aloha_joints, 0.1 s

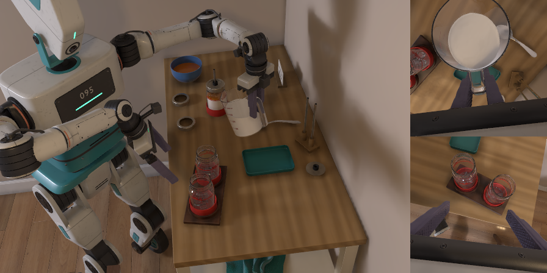R joints 113 16 -103 118 -93 58 -127, 385 68 179, 26 34 -91, 79 -61 0, 128. L joints 92 67 -80 92 -89 102 22, 465 410 190, 0 0 -100, 7 100 0, 22. Torso joints 350. Base. Camera 1151 -548 1163, -52 53 -67, 76 64 -8
[1.612, 1.161, -1.393, 1.603, -1.551, 1.784, 0.379, 0.17, 1.967, 0.286, -1.802, 2.052, -1.631, 1.007, -2.224, 1.00, 0.350, 0.000, 0.000, 0.000]

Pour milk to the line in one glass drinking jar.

[1.635, 1.059, -1.374, 1.602, -1.567, 1.781, 0.580, 0.00, 1.967, 0.288, -1.802, 2.054, -1.632, 1.007, -2.224, 1.00, 0.351, 0.000, 0.000, 0.000]
